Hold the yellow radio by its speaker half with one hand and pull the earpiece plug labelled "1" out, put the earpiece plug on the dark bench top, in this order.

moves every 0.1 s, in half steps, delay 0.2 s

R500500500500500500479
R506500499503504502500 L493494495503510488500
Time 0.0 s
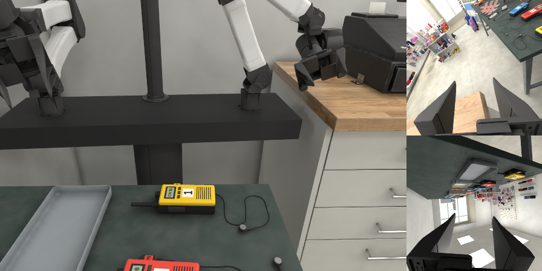C528 R411553383547536420588482544075 L578546412513544411411544509075

R517498500509510504500 L483484486508524467500
R536496498513514506500 L469480471512546443500
R556488497514518507500 L456476455515570425500
R566480489513524509500 L444478444512588411500
R570474483510528507500 L435486436509602406500
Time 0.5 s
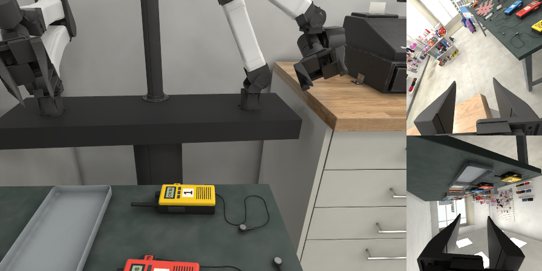C528 R416554384549540423587482546054 L575545410508545411417552519075

R571476478510532507500 L427496433503610407500
R572478477507532505500 L422506434499614410500
R575482479505532506500 L420512433492616412500
R575490483509530508500 L420518433486620415500
R575496486509528508500 L421528431478622419500
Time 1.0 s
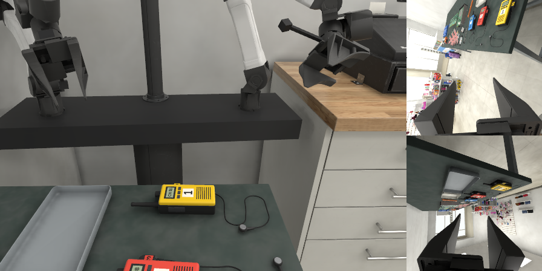C528 R433554386544553427589485542054 L562542397477549416475581554075

R577496487509526508500 L421538428473624423500
R578500493510524507500 L419546427466624426500
R578504496512522508500 L418552422459624428500
R580508497513520509500 L417558419453624431500
R580510497512518511500 L417564416446624434500
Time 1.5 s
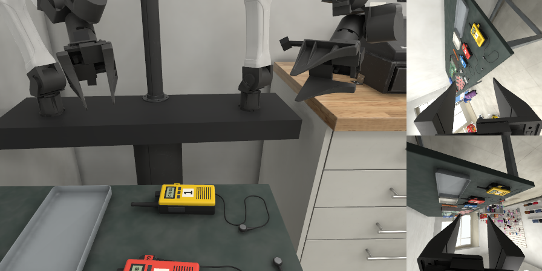C528 R448555385534560428593489534054 L546545383444555438544583534075

R580514497512518511500 L417572416439624436500
R580520497514516512500 L416578418436624441500
R579526498515516513500 L419584420431624445500
R578530500518516512500 L422588420427626450500
R575532503520514514500 L427588426427624455500
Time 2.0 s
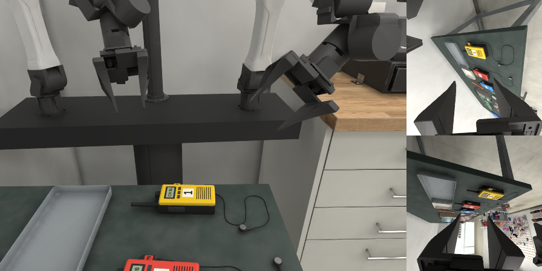C528 R465558385526568431596491528054 L528555368429562467570563467075

R570536507524512514500 L434588437431620460500
R560536505524512514500 L445582453434610465500
R548538497524514514500 L456576465440600471500
R537538496523512513500 L470566477448586477500
R523538494523512513500 L480556484458572481500
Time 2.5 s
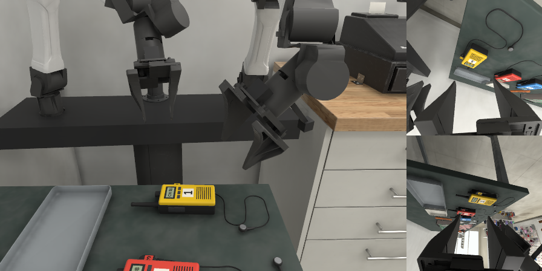C528 R479562383518575437598495522054 L514569357429569490537526411075

R514532497519510511500 L489544488467558485500
R507526497516508509500 L494534491476544489500
R501520498 L497526493
R500514500
R502510501508504503500
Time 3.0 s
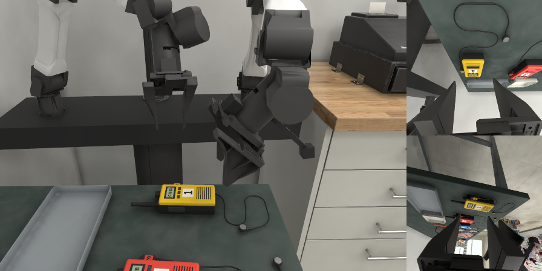C528 R484567381511581443599499517054 L509576355433574500505504400075

hold
hold
L498512499
L492522502502502497500
L483534503504500498500
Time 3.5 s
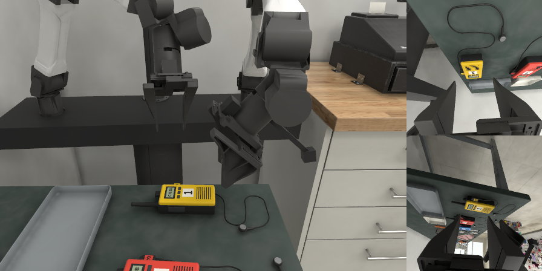C528 R484567382509582444599500516054 L510577355433575500500501400075

L469546506503502499500
L460556509502502501500
L452566513502504504500
R503510499 L450568512503504507500
L457572507
L466576503
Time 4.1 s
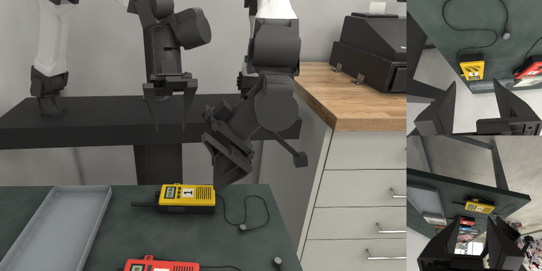C528 R484567382509582444599500516054 L506581356433574501498500400075

L476574503
L484568506
L488552504502500504500
hold
hold
